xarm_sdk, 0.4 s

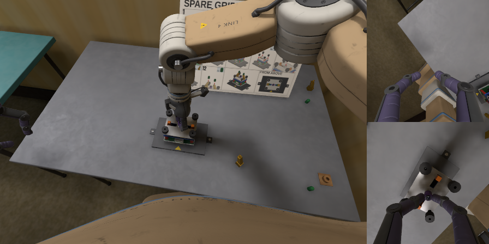R 379 -17 110, 0 1 -100, -96 -27 0, 11, tips 0 -14 145, 0 14 146. L 308 398 218, 0 0 -100, 68 -73 0, 29, tips 0 23 146, 0 -22 146. Base. Head -5 60. Camera 87 -3 619, 50 -4 -87, -8 -100 0
right.set_servo_cartesian([378.5, -16.8, 110.0, 180.0, 0.5, -74.5])
right.set_gripper_position(76)
right.move_thumb(0.0, -13.6, 144.9)
right.move_index(0.0, 14.2, 145.6)
left.set_servo_cartesian([307.6, 398.4, 218.3, 179.9, -0.1, 42.7])
left.set_gripper_position(193)
left.move_thumb(0.0, 23.0, 146.2)
left.move_index(0.0, -22.2, 146.5)
base.move(0.0, 0.0, 0.0)
head.move(-4.9, 59.9)

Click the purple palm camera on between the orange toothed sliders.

right.set_servo_cartesian([377.3, -16.1, 102.6, 180.0, 0.5, -74.5])
right.set_gripper_position(0)
right.move_thumb(0.0, 9.9, 132.4)
right.move_index(0.0, -20.3, 125.0)
left.set_servo_cartesian([307.4, 398.4, 218.4, 180.0, -0.2, 42.7])
left.set_gripper_position(196)
left.move_thumb(0.0, 23.1, 146.2)
left.move_index(0.0, -22.0, 146.4)
